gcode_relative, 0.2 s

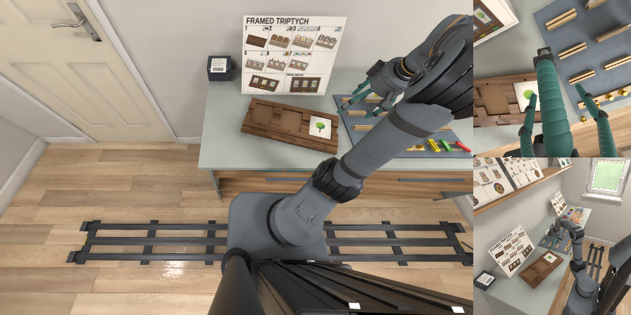R 495 -289 95, 28 1 -96, 33 -94 9, 113. Base. Camera 4 171 565, 47 1 -89, 3 -100 0

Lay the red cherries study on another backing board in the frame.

G91 G1 X3.7 Y-36.9 Z11.0 A-0.7 B-6.9 C2.3 S113.1
